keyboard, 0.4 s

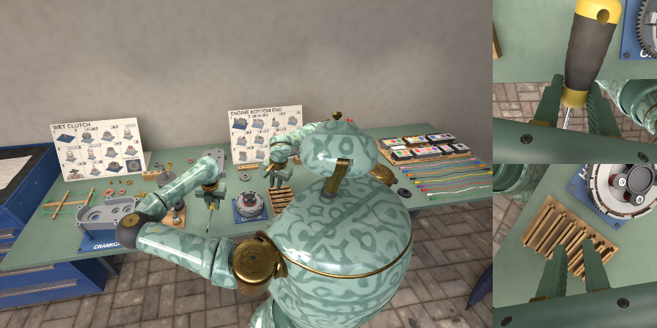R 116 693 638, -1 100 0, -87 -1 50, 18. L -140 732 566, -1 100 0, 99 1 -11, 26. Base. Camera 865, 0 67 75, 100 1 0

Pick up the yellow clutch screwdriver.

L> x26 B -52 -62 7.3
